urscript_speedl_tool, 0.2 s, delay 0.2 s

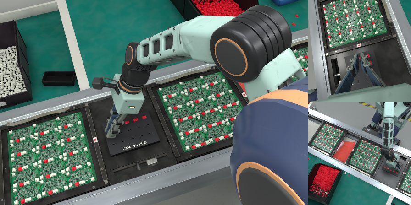R -172 823 558, -40 91 -13, -30 0 95, 8. Base. Camera 898, -4 78 62, 100 6 0

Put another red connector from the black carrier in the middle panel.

speedl(in_tool([-0.158, 0.023, -0.082, 0.00, 0.06, 0.00]), a=5)
rq_move(244)
set_base([0.000, 0.000, 0.00])
